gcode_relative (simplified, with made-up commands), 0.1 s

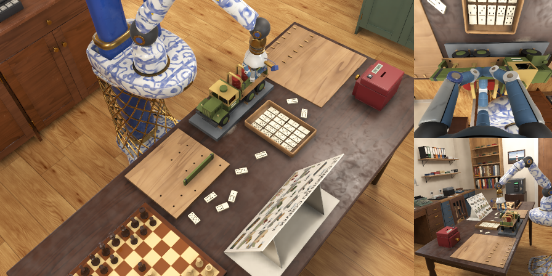R 461 179 177, -8 0 -100, -54 -84 5, 3, tips 0 -7 146, 6 3 144, -13 8 146. Base. Camera 1156 -804 1398, -42 42 -80, 76 65 -6

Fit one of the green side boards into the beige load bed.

G91 G1 X0.5 Y0.0 Z-0.4 A0.0 B0.0 C0.0 S0.0
